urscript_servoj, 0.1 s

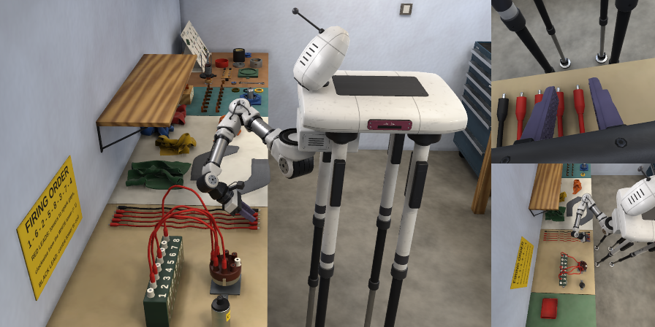R joints 58 103 -111 136 129 -86 60, 401 17 66, -73 -5 -68, -8 100 1, 36. Torso joints 666. Base. Camera 344 1630 1202, 4 -87 -49, -100 -5 0
servoj([1.0110, 1.8056, -1.9369, 2.3744, 2.2525, -1.4944, 1.0489])
rq_move(171)
set_torso([0.666])
set_base([0.000, 0.000, 0.0000])

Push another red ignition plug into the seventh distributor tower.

servoj([1.0254, 1.7813, -1.9734, 2.3532, 2.2604, -1.4817, 1.0608])
